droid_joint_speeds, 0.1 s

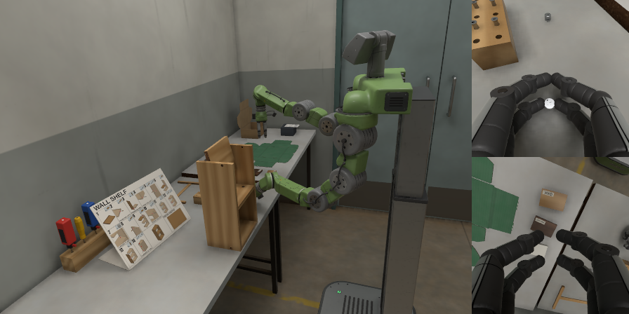R joints 22 60 36 14 56 -142 -78, 647 -427 281, 0 0 -100, -36 93 0, 14, tips 19 -15 146, 18 15 147, -18 15 147, -18 -15 146. L joints -30 7 24 63 1 -49 118, 654 -93 28, 74 -27 -61, -34 -94 0, 0, tips 19 7 146, 18 -6 146, -18 -14 147, -18 12 147. Torso joints 669. Base. Camera 14 1347 862, 39 -85 -35, -92 -39 -8

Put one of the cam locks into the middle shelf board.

[0.00, -0.01, 0.01, 0.00, 0.00, 0.00, 0.00, 0.89, 0.000, 0.000, 0.000, 0.000, 0.000, 0.000, 0.000, 0.000, 0.000, 0.000, 0.000, 0.000, 0.00, -0.07, 0.12, 0.11, 0.08, -0.18, 0.01, 1.00, 0.000, 0.000, 0.000, 0.000, 0.000, 0.000, 0.000, 0.000, 0.000, 0.000, 0.000, 0.000, 0.001, 0.000, 0.000, 0.00]
